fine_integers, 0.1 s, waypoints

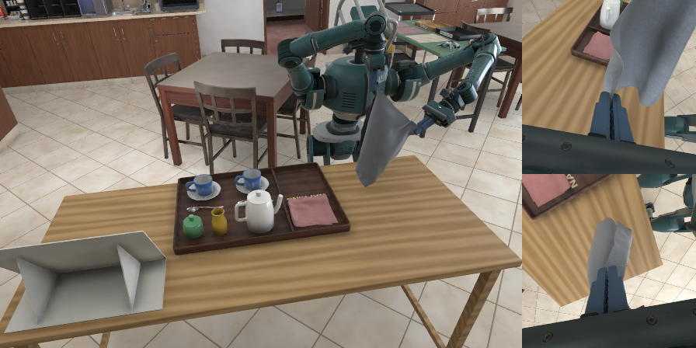R 376 -78 423, -2 10 -100, -98 18 4, 2. L 420 94 262, 13 -82 -55, -99 -16 0, 2. Base. Camera 1495 -584 863, -83 8 -56, 12 99 -4
37587,-7802,42347,-19722,23808,1313,177,42041,9364,26188,17739,-15121,9517,181,0,0,0

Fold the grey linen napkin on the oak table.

36456,-8774,40882,-20081,23753,833,342,40359,11686,28111,18712,-16558,7891,339,-17,-64,1
